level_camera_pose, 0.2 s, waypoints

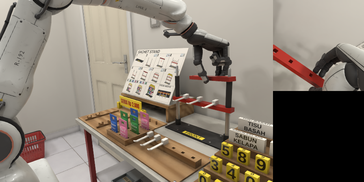R 293 139 771, 14 99 -9, 96 -11 26, 38, tips 21 37 177, 34 96 178, 9 96 178, -14 57 93, -30 55 85. Base. Camera 376, -1 22 97, 100 7 0
R573535443514599491596489526038t500500500i500500500m500500500r500500500l500500500 B500500500

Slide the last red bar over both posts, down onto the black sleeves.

R573535443514599491596489526028t500506500i500494500m500495500
